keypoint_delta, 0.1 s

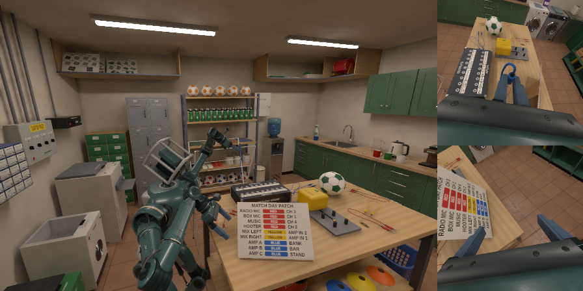R 30 529 688, 71 70 -9, -13 1 -99, 110. L 129 321 1200, 82 57 9, 11 0 -99, 13. Base. Camera 862, 0 23 97, 100 1 0

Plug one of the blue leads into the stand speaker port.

L500500500498500513501500487 B500500500
